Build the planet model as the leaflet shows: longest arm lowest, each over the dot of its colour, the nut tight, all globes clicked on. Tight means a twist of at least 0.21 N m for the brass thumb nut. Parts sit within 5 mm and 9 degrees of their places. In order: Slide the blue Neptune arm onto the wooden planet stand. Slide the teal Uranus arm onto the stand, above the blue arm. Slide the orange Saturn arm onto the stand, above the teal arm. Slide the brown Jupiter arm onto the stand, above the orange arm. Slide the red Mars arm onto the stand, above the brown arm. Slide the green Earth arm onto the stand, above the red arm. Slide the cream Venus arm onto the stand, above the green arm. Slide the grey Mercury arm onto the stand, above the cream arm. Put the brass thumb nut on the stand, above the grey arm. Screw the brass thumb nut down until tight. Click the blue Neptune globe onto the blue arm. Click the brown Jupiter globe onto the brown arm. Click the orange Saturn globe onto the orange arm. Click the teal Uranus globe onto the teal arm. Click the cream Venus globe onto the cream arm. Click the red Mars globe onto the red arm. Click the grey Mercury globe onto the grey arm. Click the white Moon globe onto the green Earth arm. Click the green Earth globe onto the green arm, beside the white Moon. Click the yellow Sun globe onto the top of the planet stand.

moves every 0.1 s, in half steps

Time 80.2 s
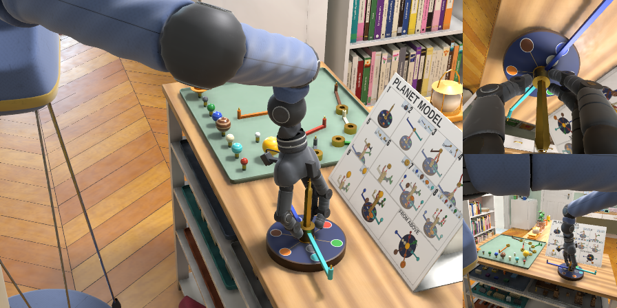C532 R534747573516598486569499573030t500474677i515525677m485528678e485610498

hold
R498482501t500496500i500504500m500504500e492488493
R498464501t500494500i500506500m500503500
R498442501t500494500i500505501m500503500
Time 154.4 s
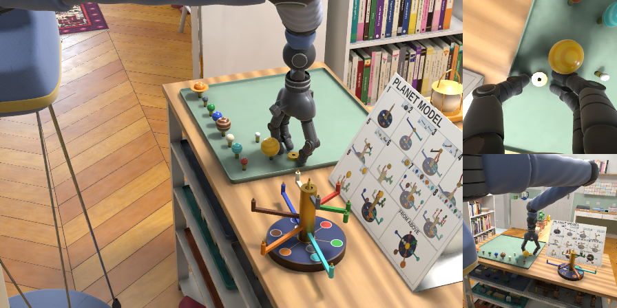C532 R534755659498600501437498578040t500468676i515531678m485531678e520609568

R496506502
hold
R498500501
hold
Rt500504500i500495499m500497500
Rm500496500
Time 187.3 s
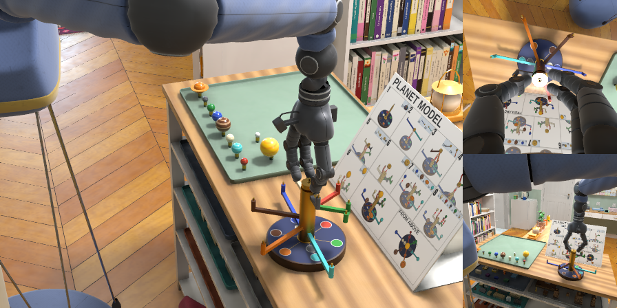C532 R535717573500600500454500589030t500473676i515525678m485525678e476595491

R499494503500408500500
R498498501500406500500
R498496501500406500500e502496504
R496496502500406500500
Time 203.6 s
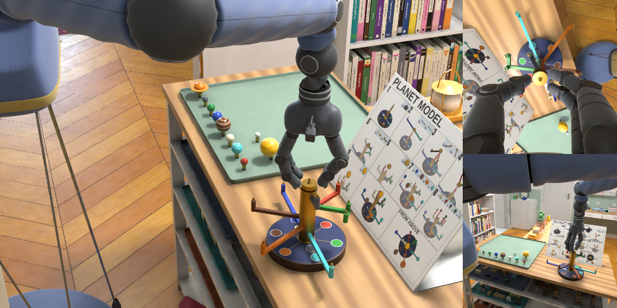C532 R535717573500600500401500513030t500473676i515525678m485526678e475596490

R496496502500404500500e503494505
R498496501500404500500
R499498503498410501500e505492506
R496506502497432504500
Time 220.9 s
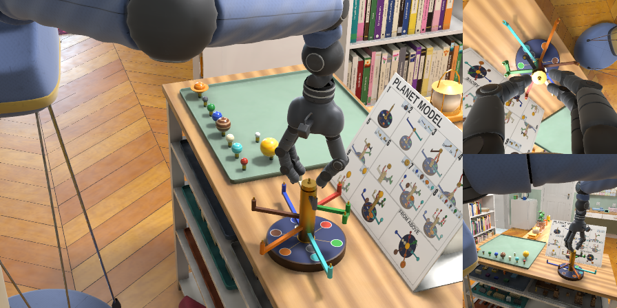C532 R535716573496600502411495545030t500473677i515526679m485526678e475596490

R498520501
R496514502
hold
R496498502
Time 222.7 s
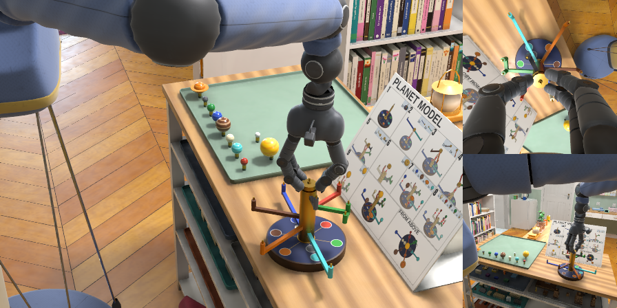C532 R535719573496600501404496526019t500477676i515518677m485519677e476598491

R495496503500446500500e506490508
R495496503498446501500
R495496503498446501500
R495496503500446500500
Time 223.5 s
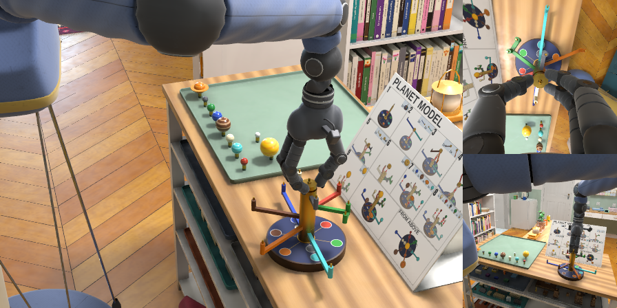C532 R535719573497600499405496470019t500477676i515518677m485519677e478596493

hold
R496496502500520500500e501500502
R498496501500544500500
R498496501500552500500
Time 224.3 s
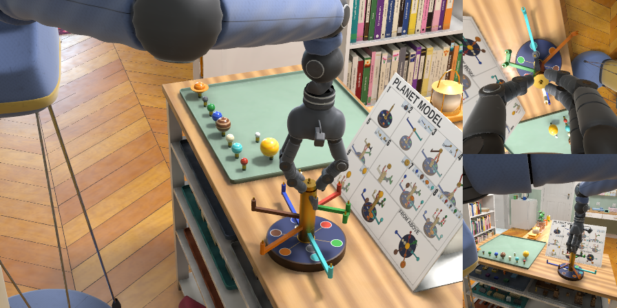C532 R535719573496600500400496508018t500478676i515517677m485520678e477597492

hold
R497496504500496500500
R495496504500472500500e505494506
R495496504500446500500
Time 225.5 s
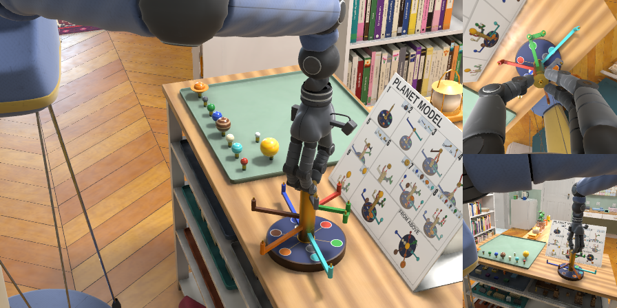C532 R535719573498600496442496418019t500478676i515518677m485520677e479593494

Ri500491496
hold
Rt500512496i500493498m500492498
Rt500504499i500498500m500497500
Rt500499500i500501500m500501500
R496498500t500498500i500502500m500502500
Rt500498500i500504500m500504500
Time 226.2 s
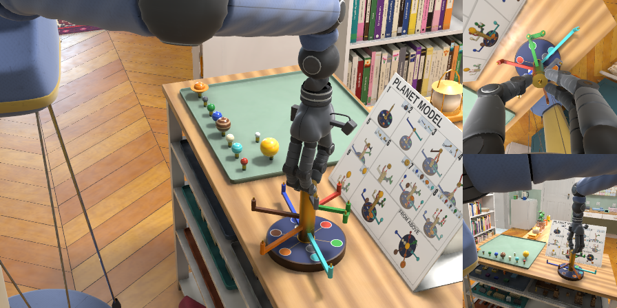C532 R535719573498600496442496418023t500474677i515519677m485521678e479593494

R496498502i500503500m500503500
Rt500500499
Rt500500499
R496496502502502499500
R496490502505514497500
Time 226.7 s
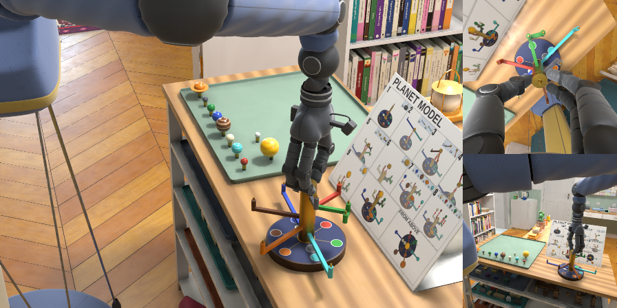C532 R535719573498600497442496419027t500473676i515522677m485523678e479593494

R496484500506532495500e479506479
R496486500505560496500e483506484
R498492501501584497500e494512492
R499496503500594500500i500502501m500501500e497512495
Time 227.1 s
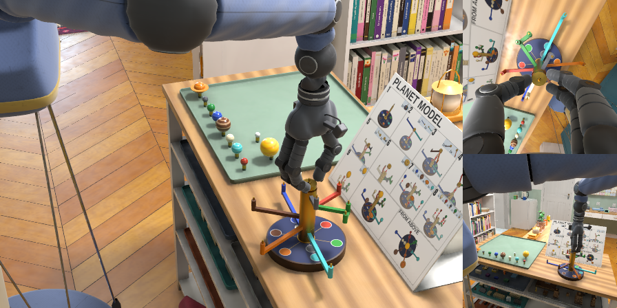C532 R535717573500600500414500449027t500474676i515522677m485523678e476594491

R499498503500598500500
R499498503499598498500t500500501i500503501m500502500
R498498501499598498500e497510495
R496496502500596500500
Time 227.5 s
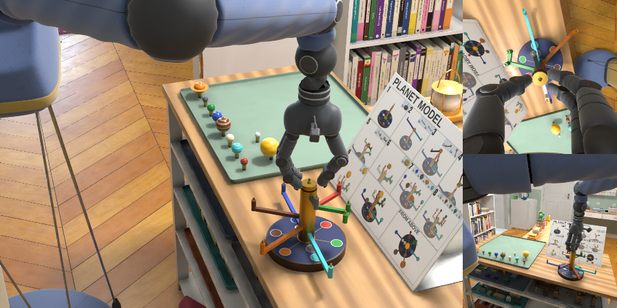C532 R535718573500600500402500520029t500473677i515524678m485525678e475596490

R496496502500598500500i500501500
R498496501500598500500t500499500i500501500e497512495
R498498501500592500500
R499500503500570500500
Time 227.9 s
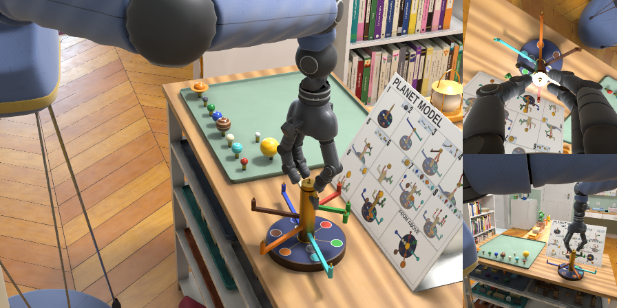C532 R535718573500600500439500580030t500473677i515525678m485525678e475598490

R497504504499546498500
R496502502499522498500
hold
hold
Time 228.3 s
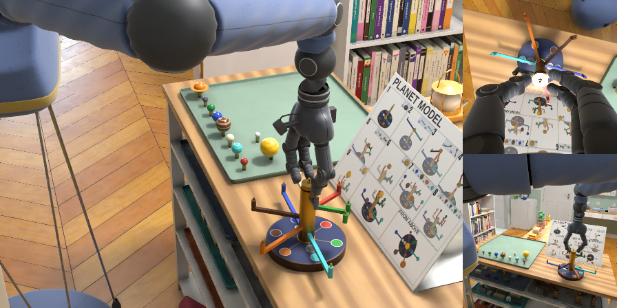C532 R535719573500600500458500591030t500473677i515525678m485525678e475600489

hold
Rt500506500i500496500m500495500
hold
Rt500502500i500496500m500495500
Rt500499499i500496500m500495500
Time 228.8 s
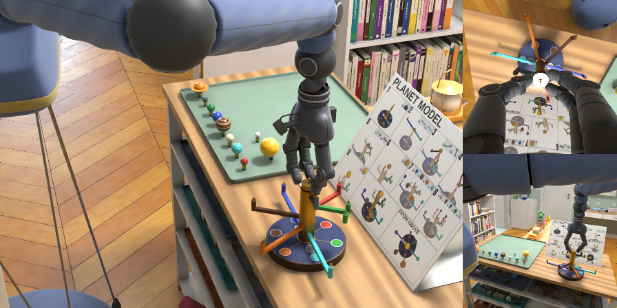C532 R535718573500600500458500591024t500475677i515522678m485522678e475600489

Ri500496500m500500499
Ri500496500
Ri500501500m500499500
Rt500506498i500498499m500495499
Rt500509497i500495498m500493498
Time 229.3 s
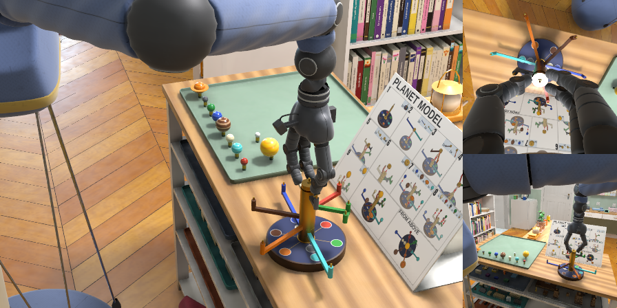C532 R535718573500600500458500591023t500475676i515520678m485520678e475600489

Rt500507498m500494498
R499496503500480500500t500507498i500494498m500493498
R499496503500446500500t500509498i500494498m500492498e502492504
R499496503500422500500i500493498
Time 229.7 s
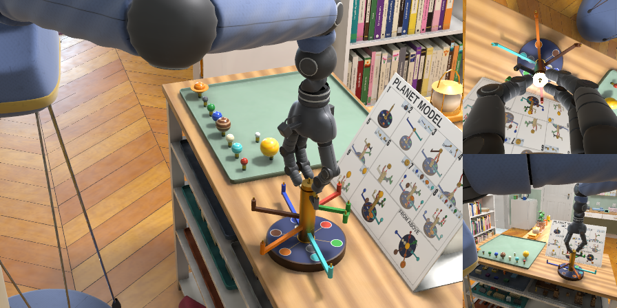C532 R535718573500600500441500581021t500476676i515519678m485519677e475599490

R497498504500414500500m500494498
R496500502500412500500t500509497i500491497m500495498e501496502
R496500502500414500500t500505498i500495498m500498499
R496500502500412500500t500501499i500498499m500501500
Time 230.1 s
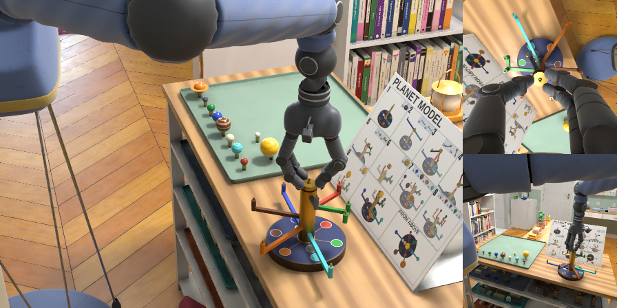C532 R535718573500600500402500521017t500478676i515518677m485516677e475597490

R496500502498414501500t500501500e501492502
R496500502498432501500
R498500501500468500500
R498500501
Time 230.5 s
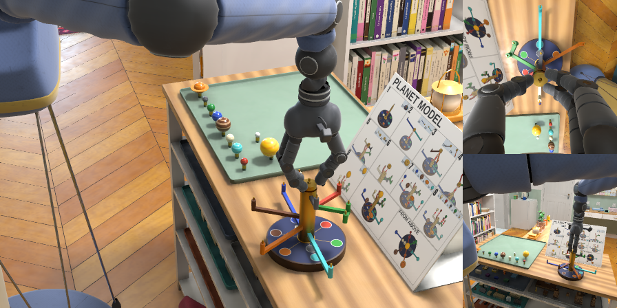C532 R535718573500600500402500482019t500477676i515518677m485517677e476595491

R496500502500500500500
hold
Rt500501500i500499500
Rt500501500i500500501
Rt500498500i500502500m500502500
Rt500497500i500503500m500503500
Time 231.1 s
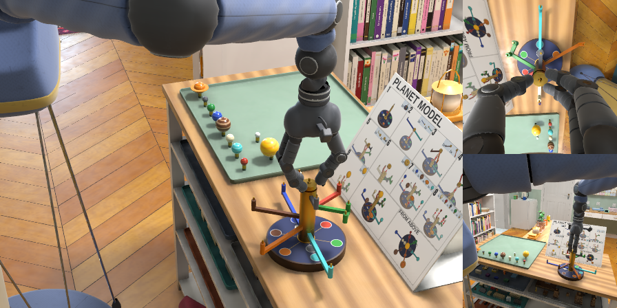C532 R535718573500600500402500482021t500475676i515519677m485518677e476595491

Rt500496500i500504500m500505500
Rt500496500i500504500
Rm500503500
Rt500499500i500504500m500504501
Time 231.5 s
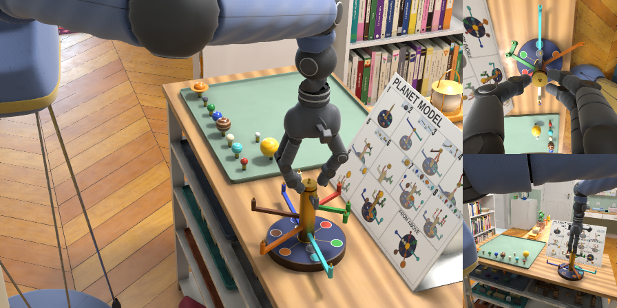C532 R535719573500600500402500482029t500471676i515523677m485522677e476595491

Ri500504500m500504501
Rm500504501
R498488501
R498476501
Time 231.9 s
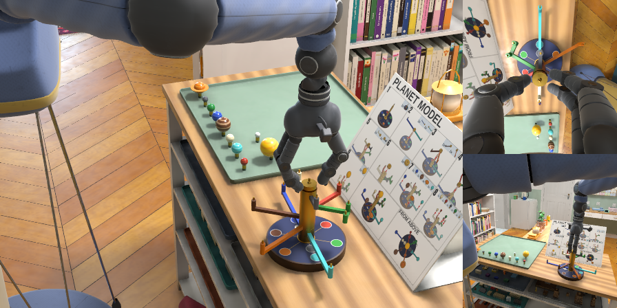C532 R535717573500600500402500483033t500471676i515527677m485526678e476595491

R495462509m500501500
R494454523
R488470548500498500500
R480506577500496500500e543496543
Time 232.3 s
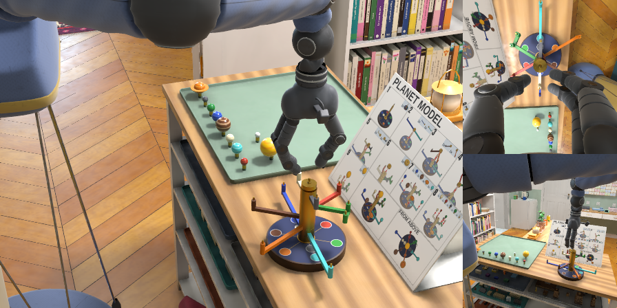C532 R533711580500600500402500482033t500471676i515527677m485527678e477592492

R477536594e558500559
R477552598500496500500
R476558592500496500500
R475560586500496500500
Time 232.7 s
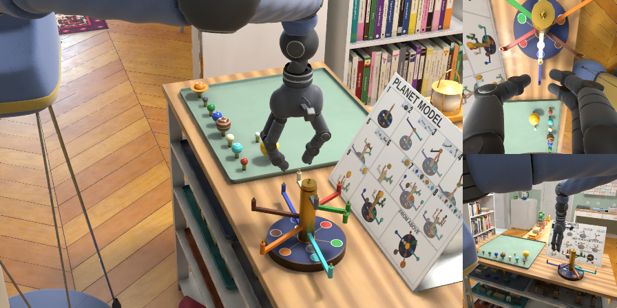C532 R528723600500600499402500479033t500471676i515527677m485527678e490594507

R478566578502496499500
R481572565502496499500e544540550
R485568547502496499500e534538541
R491552527e519534520
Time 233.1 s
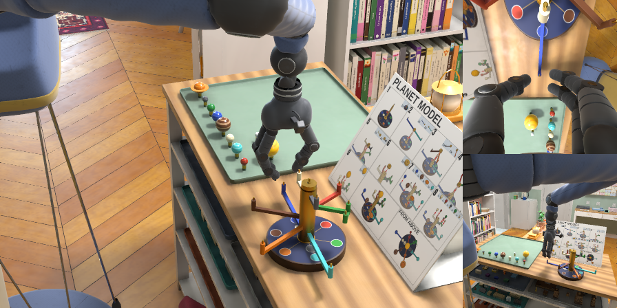C532 R525738613500600499403499476033t500471676i515527677m485527678e501601520

R495532509e504526500
hold
R498502501
hold
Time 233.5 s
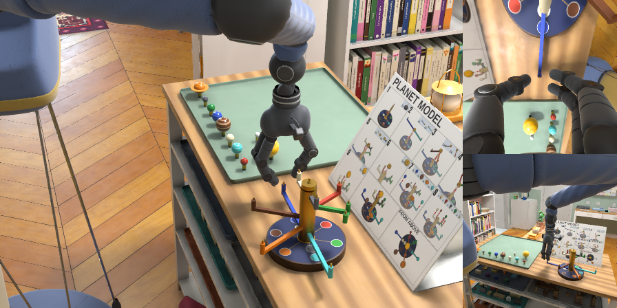C532 R525741613500600500403500476033t500471676i515527677m485527678e502604521

hold
R496504502
R494512501
R494522501
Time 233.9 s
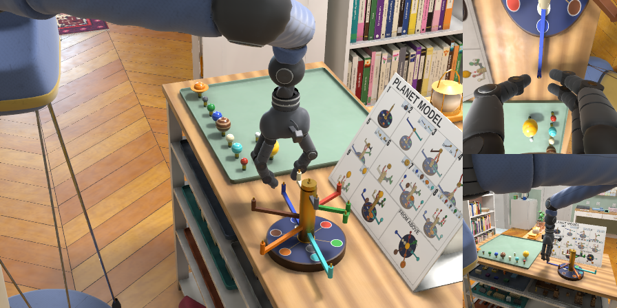C532 R525743613500600500403500476033t500471676i515527677m485527678e502605521

R494526501
R496524500
R496516502
R496508502
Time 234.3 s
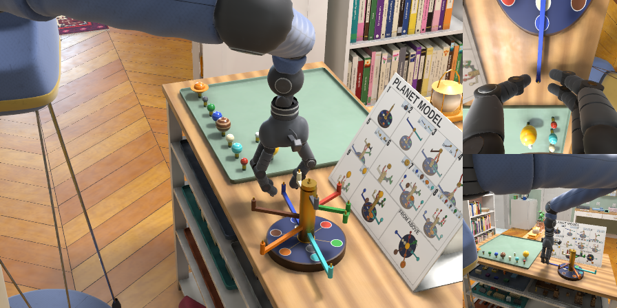C532 R524749613500600500403500476033t500471676i515527677m485527678e503609522

hold
hold
R496496500
R493496499
R491498500
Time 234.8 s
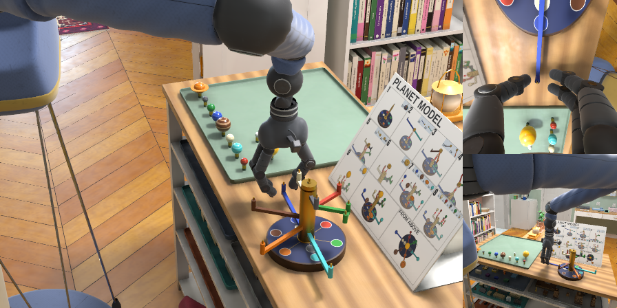C532 R524749613500600500403500476033t500471676i515527677m485527678e503609521

R491498500
R491498500
R494496501
R494496501
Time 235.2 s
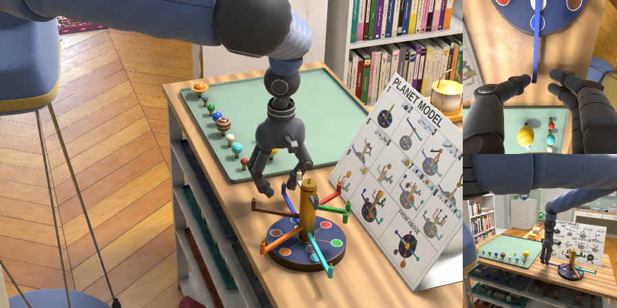C532 R522749612500600500403500476033t500471676i515527677m485527678e502609521

hold
R498498501
hold
hold
R496496502
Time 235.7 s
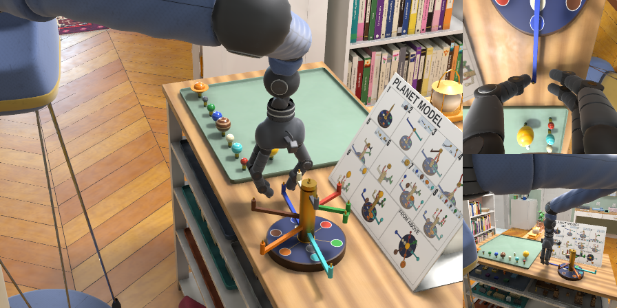C532 R522749612500600500403500476033t500471676i515527677m485527678e502609521

R494496501
R492498502
R494498501
hold
hold
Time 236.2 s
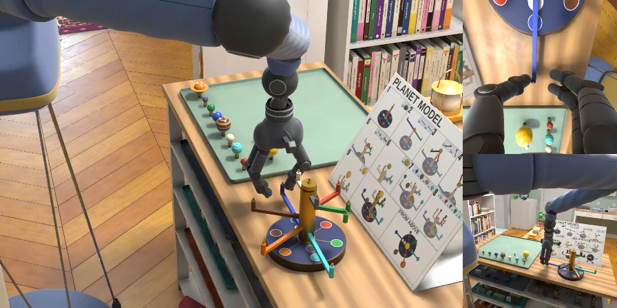C532 R521749612500600500403500476034t500471677i515528678m485527678e502610520

Rt500500501i500501501
hold
R496498502
hold
R494496501t500500499
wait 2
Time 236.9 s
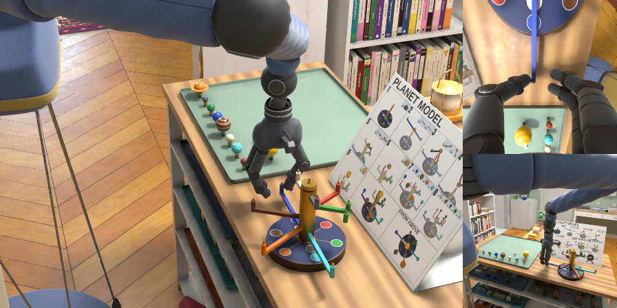C532 R521749612500600500403500476035t500471677i515528678m485527678e502610520

hold
hold
R512496505e504496507
R521492507t500501500
R516476506
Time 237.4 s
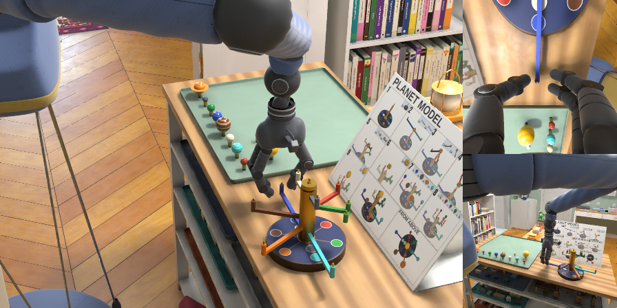C532 R523748613500600500403500476034t500471676i515528678m485527678e503609522

R504460503
R498456501
R498462501
R497478504
